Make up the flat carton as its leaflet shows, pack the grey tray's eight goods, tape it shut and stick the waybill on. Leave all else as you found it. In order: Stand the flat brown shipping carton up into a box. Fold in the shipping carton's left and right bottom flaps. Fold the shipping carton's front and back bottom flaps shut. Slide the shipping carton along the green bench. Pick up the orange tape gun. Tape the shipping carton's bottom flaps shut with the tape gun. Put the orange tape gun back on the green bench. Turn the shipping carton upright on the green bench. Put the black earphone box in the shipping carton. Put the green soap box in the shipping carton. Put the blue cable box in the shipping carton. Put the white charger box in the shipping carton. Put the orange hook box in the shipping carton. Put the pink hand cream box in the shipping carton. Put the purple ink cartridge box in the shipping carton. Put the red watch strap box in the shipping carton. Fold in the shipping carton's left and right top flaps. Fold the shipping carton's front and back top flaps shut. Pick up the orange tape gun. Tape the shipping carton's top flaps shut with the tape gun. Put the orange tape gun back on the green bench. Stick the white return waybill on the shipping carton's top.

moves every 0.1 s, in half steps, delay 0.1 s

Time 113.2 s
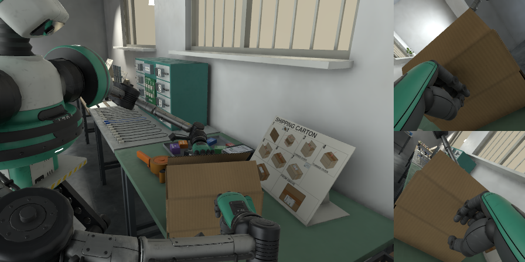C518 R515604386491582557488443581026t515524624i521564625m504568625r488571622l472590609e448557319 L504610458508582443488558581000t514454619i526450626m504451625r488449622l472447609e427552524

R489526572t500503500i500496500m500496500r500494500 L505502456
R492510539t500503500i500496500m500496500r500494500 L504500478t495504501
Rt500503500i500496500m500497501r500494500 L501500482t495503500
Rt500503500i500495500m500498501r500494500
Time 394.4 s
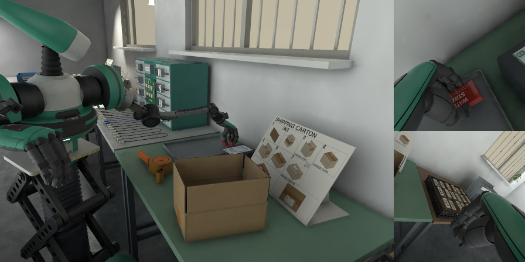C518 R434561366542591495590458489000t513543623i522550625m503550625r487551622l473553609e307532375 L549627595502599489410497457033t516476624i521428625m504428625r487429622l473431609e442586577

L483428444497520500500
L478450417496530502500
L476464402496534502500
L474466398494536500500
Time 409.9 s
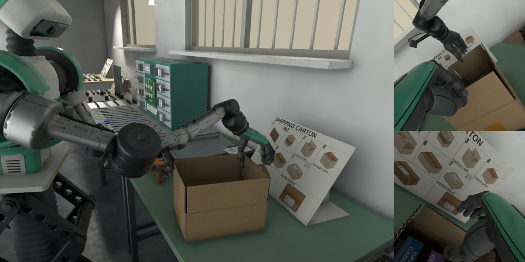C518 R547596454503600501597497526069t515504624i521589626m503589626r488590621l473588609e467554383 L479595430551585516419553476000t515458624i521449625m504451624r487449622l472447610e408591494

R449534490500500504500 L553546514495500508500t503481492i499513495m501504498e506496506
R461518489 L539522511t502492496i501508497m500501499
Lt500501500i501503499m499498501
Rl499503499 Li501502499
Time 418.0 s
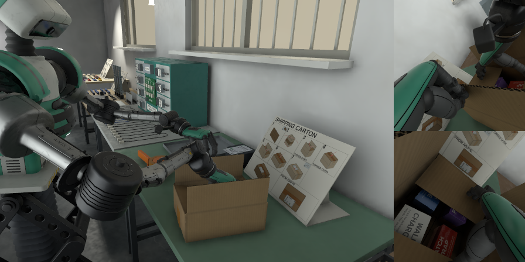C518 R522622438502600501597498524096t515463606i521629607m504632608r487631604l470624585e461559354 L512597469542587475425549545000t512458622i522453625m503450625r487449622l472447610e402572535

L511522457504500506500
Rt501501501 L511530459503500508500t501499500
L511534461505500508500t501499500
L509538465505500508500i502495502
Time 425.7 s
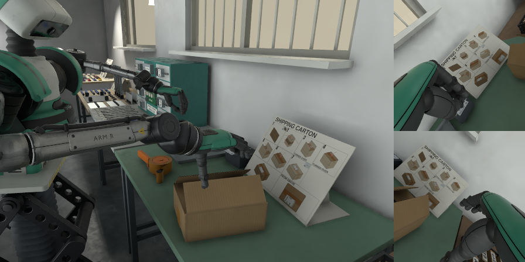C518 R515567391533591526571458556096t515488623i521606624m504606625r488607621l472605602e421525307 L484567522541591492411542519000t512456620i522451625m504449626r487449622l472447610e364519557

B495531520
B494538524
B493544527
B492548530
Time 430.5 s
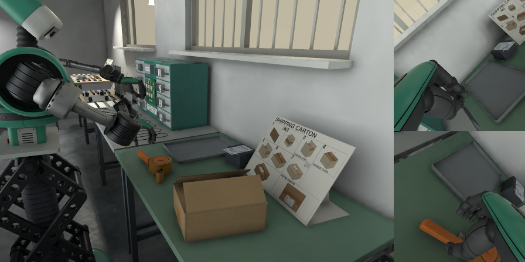C518 R434618560496600498582505556053t515513624i521581626m504581625r488582621l473584609e438568464 L427567601542591503410542495000t512457621i522451625m504449626r487449622l472447610e302519602

R495574502503502497500
R498558499e486514503
R500542500e492506504
R500530500501500498500
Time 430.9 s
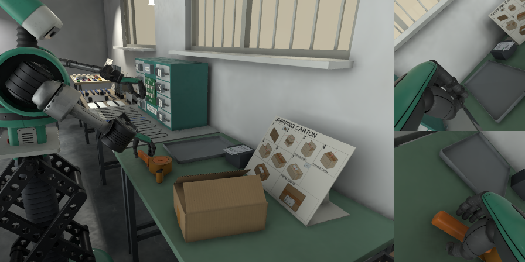C518 R433635561498600499583502555052t515513624i521581626m504581625r488581622l473583609e433574464 L427567601542591503410542495000t512457621i522451625m504449626r487449622l472447610e302519602

R498522499
R501512498
hold
hold
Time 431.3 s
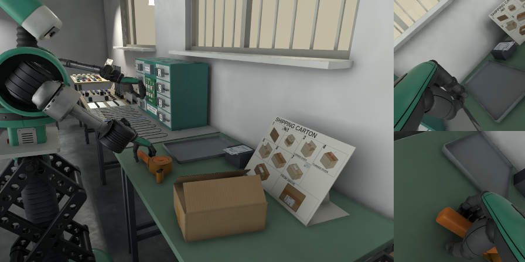C518 R433639561499600500583501555051t515513624i521580625m504580625r488581622l473583609e432574464 L427567601542591503410543495000t512457621i522451625m504449626r487449622l472447610e302519602

hold
Rt500505500i500495500m500495500r500495500l500495500
hold
Rm500495500r500495500l500495500
Rt500504500i500495500m500495500r500495500l500495500
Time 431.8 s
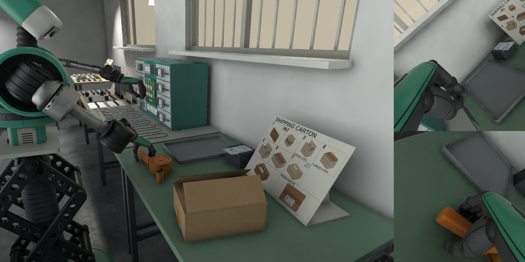C518 R433639561499600500583501555047t515516625i521579625m504576625r488577622l473578609e432575464 L427567601542591503410542495000t512457621i522451625m504449626r487449622l472447610e302519602

Rt500505500m500495500r500495500l500495500
Ri500495500m500495500r500495500l500495500
Rt500505500i500495500m500495500r500495500l500495500
Rt500506500i500495500m500495500r500495500l500495500
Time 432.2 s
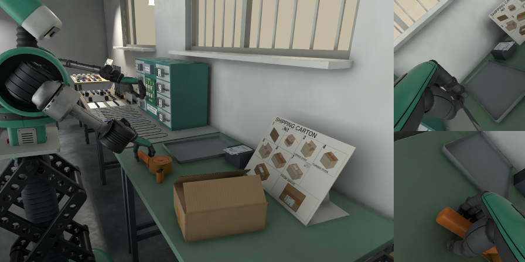C518 R433639561499600500583501555040t515518625i521577626m504570625r488571622l473572609e432574464 L427567601542591503410542495000t512457621i522451625m504449626r487449622l472447610e302519602

Rt500506500i500494500m500495500r500495500l500495500
Rt500506500i500494500m500495500r500495500l500495500
Rt500507500i500494500m500495500r500495500l500495500
Rt500507499i500493499m500495500r500495500l500495500
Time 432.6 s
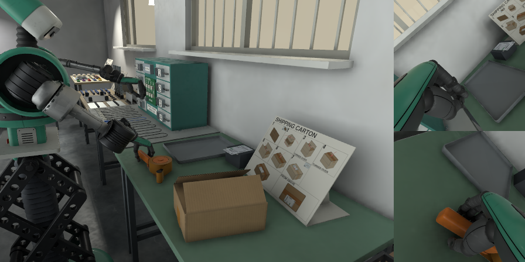C518 R433638561499600500583501555032t515522625i521574626m504563625r488564622l473566609e432574464 L427567601542591503410543495000t512457621i522451625m504449626r487449622l472447610e302519602

Rt501508499i500493499m500495500r500495500l500495500
Ri500494500m500495500r500495500l500495500
Rt501507500i500496501m500495500r499500500l500495500
R503508499t501502500i500495500m500499500r500501500l500495500
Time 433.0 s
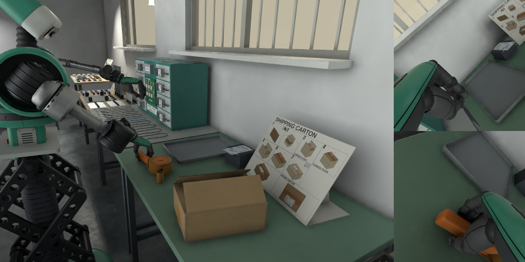C518 R433639561499600500583501555022t515526625i521567625m504558626r488559622l473559609e432574464 L427567601542591503410543495000t512457621i522451625m504449626r487449622l472447610e302519602

Ri500494499l500499500
Ri500493499m500501499l500501500
hold
Ri500496500
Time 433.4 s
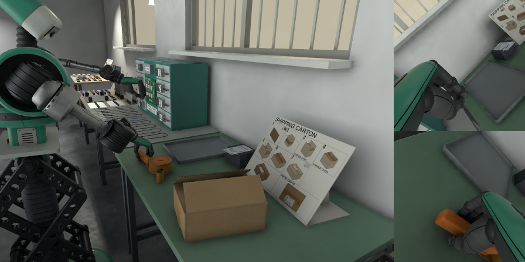C518 R433639561499600499583501555019t515525625i521560625m504559626r488560622l472559610e432574464 L427567601542591503410542495000t512457621i522451625m504449626r487449622l472447610e302519602

Ri500496501
Ri500496500
Rt501513497i500497498m500498499r500498499l500498499
Rt503530490i500490495m500494497r500496499
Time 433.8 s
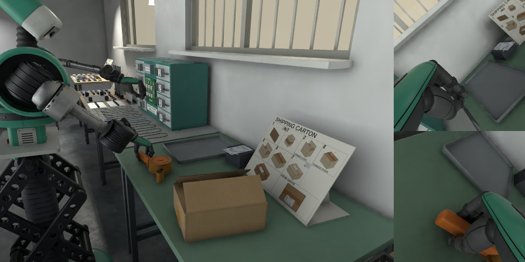C518 R433639561499600500583501555018t515525625i521557626m504559625r488560622l472559610e432574464 L427567601542591503410542495000t512457621i522451625m504449626r487449622l472447610e302519602

Rt505543481i499483491m500490495r500495498l500498499
Rt506544479i499480491m500489495r501495498
Rt505540480r501493498l501496499
Rt503527485i501483492r500498500l502493498
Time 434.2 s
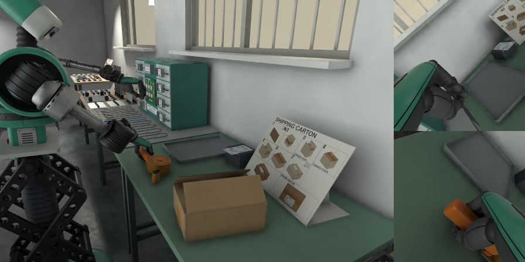C518 R433639561499600499583501556000t516544620i519553623m504549621r488555620l472560609e432575464 L427567601542591503410542495000t512457621i522451625m504449626r487449622l472447610e302519602

Rt504524487i501483493m501497500r500499500l502494499
Rt504525486i501482492r500499500
Rt504526486m500497499
Rt503527485i500481492m500496498l502494498
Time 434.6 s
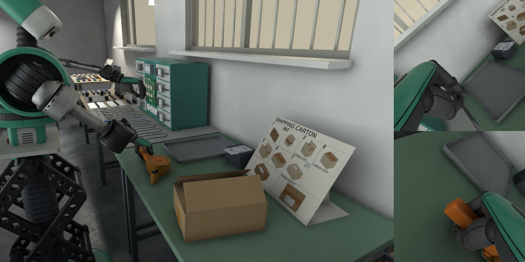C518 R433639561499600500583501555000t517544620i520553623m505548621r488553620l472559609e432575464 L427567601542591503410542495000t512457621i522451625m504449626r487449622l472447610e302519602

Rt502527485r500499500
hold
Rt503528485r500499500
Rr500499500
Rr500499500
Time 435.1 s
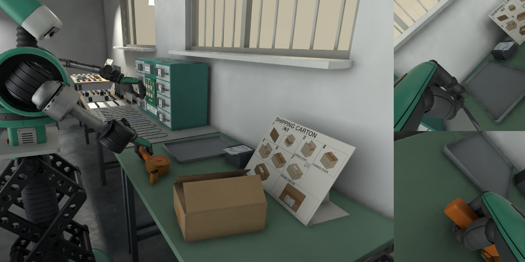C518 R433639561499600500583501556000t517544620i519553624m505546621r488552620l472558609e432575464 L427567601542591503410543495000t512457621i522451625m504449626r487449622l472447610e302519602

Rr500499500
Rr500499500
Rt503529484m500497499r500499500
hold
hold
Ri501480491r500499500
hold
hold
Rt502529483r500498500
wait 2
Rt502530483m500497498r500498499
hold
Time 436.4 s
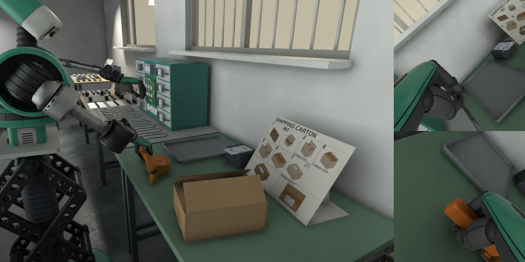C518 R433639561499600500583501556000t517544620i519553624m504545621r488548620l472558609e432575464 L427567601542591503410543495000t512457621i522451625m504449626r487449622l472447610e302519602

hold
hold
Rt500496499i501491495m501493493r502491493l501498500
Rt501481500i501490495m501492493r502490493l502497500
Rt501481500m501494495r501492495l502496500
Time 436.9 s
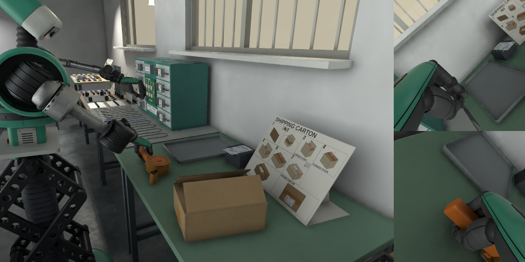C518 R433639561499600500583501555000t517540621i520551622m505542617r489544617l472557609e432575464 L427567601542591503410542495000t512457621i522451625m504449626r487449622l472447610e302519602

Rt501483500m500497497r500496497l500499500
Rt499486502l499501500
Rt496487502l499502500
Rt493495503
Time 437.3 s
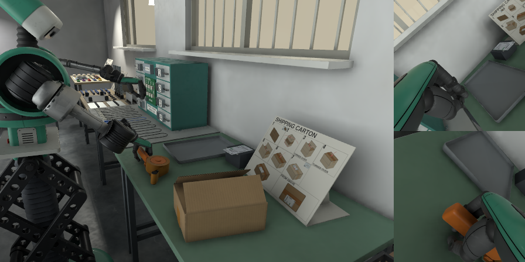C518 R433640561499600499583501555004t518521621i520543619m505537613r489539613l472555609e432575464 L427567601542591503410542495000t512457621i522451625m504449626r487449622l472447610e302519602

Rt493501502
Rt494504501r501498499
Rt496504500
Rt498502500
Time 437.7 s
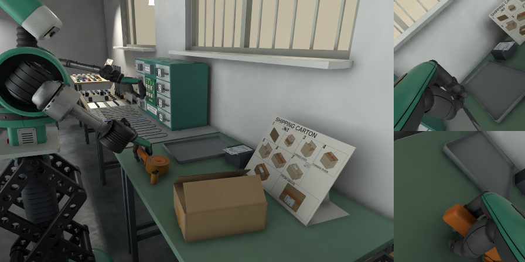C518 R432639561498600499583502555005t513520623i520543619m505537613r490538613l471556609e432575465 L427567601542591503410543495000t512457621i522451625m504449626r487449622l472447610e302519602

Rt501501500r500499500
Rt498486500i500497497m500500496r500500497l504493497
Rt503478501i500495495m500492490r501491491
Rt508474501i499494494m500489487r502488488l503494497
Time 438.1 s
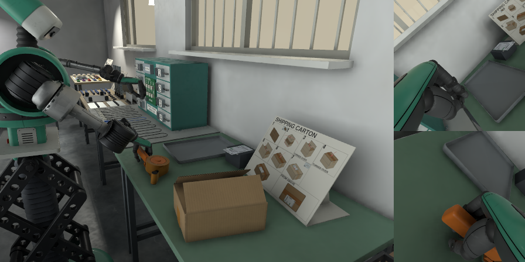C518 R433639561498600499583502555006t513517623i520541617m505537610r490537611l474552608e432575465 L427567601542591503410542495000t512457621i522451625m504449626r487449622l472447610e302519602

Rt512475500i499495495m500491488r503489488l501497497
Rt511478497i499495495m500496491r505490487l501498497
Rt503481494i500497495m501498493r505491487l501498498
Rt494484491i500497495m501498492r504493488
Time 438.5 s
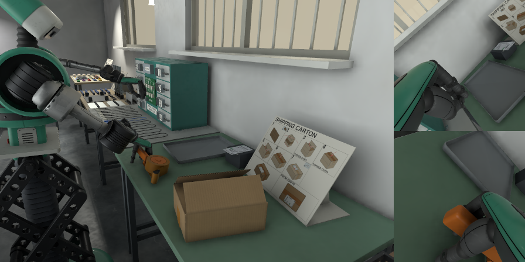C518 R433640561498600499583502555030t524485622i519534610m505527596r493525598l476548604e432575464 L428567601542591503410542495000t512457621i522451625m504449626r487449622l472447610e302519602

Rt492493496i500498496m501498492
Rt495503500i500498495m500499492r501496494
Rt501507503i500498495m499500493r500498497
Rt505504502i500499495m498501494
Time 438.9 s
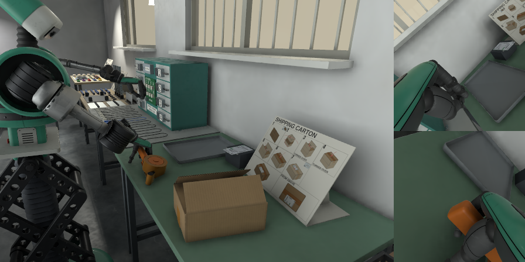C518 R433640561499600500583501555035t518478618i519531603m506526588r495521591l477546603e432575464 L427567601542591503410542495000t512457621i522451625m504449626r487449622l472447610e302519602

hold
Rt501500500i500499495m500502496r501499498
Rt498500500i500499495m501502496
Ri500499495m501503496
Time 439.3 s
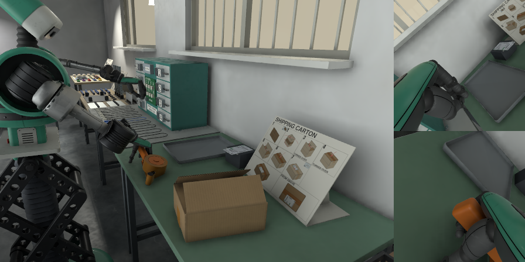C518 R433640561499600499583501555033t522480620i519530597m505528583r495520589l477546603e432575464 L427567601542591503410542495000t512457621i522451625m504449626r487449622l472447610e302519602

Ri500500495m501502495
R499498502i500500495m501501494
Ri500500495
Ri500500495
Ri500500495
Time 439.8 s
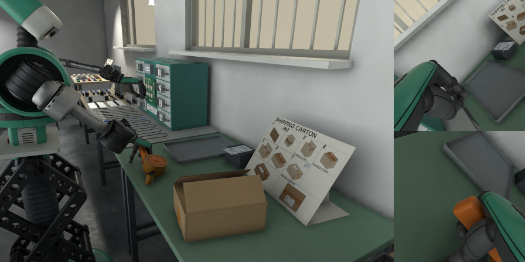C518 R433640561499600499583501555034t520480620i519529589m506530581r496520588l477546603e432575465 L427567601542591503410542495000t512457621i522451625m504449626r487449622l472447610e302519602

Ri500501495
R499496502505500504500i500501495
R496492505513500511500i500501495
R495492507518502515500i500501495
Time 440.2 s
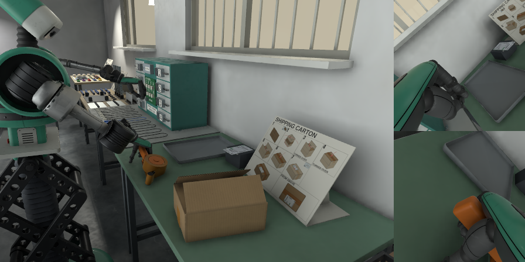C518 R433640561498600501583501555035t520480620i519530583m506530581r496520588l477546603e432575464 L427567601542591503410542495000t512457621i522451625m504449626r487449622l472447610e302519602

R495492507519502518500i500502495
R495492507519500518500i500502496
R495492507519500518500i500502496
R495494507516500514500i500502495m500500498
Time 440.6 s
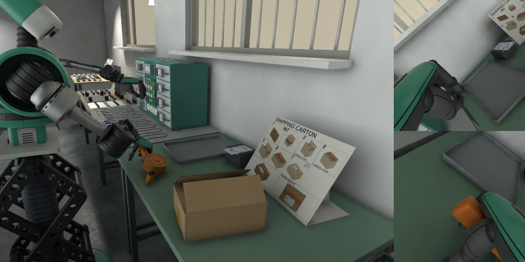C518 R432638563486598515584504555036t520480620i519532577m506530578r496520588l477546603e433577458 L427567601542591503410542495000t512457621i522451625m504449626r487449622l472447610e302519602

Ri500501494m500501497
hold
Rm501501497
hold
hold
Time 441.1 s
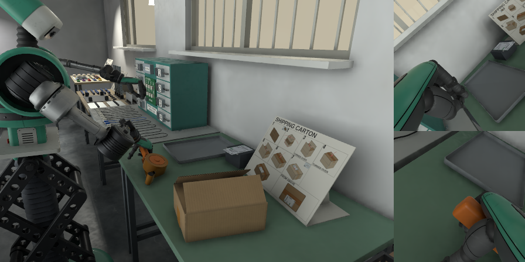C518 R431637564480596521583505555037t520480620i519534576m507531576r496520588l477546603e433577456 L427567601542591503410542495000t512457621i522451625m504449626r487449622l472447610e302519602

hold
R497500501
hold
R498500499
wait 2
Rt496508503i501502495m498503495r496507503l503495495
Rt495511505i501501495m498502495r496503499l505489492
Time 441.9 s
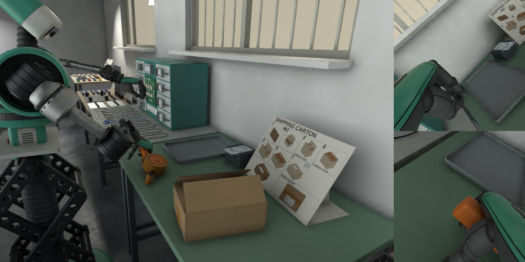C518 R431637564480596521583505555037t520480620i519534576m507531576r496520588l477546603e433578456 L427567601542591503410542495000t512457621i522451625m504449626r487449622l472447610e302519602

Rr497501496l504489492
Rr499499494l504490491
Rr500501495l505491490
Rr500502496l505493490
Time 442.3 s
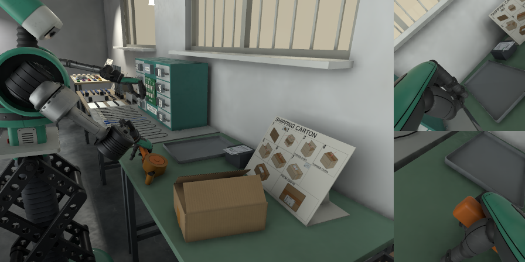C518 R431637564480596521583505555027t515491624i520534576m505532576r492522584l480535595e433578456 L427567601542591503410542495000t512457621i522451625m504449626r487449622l472447610e302519602

Ri500501495r500502496l504496492
Rr499502495l503498494
hold
hold
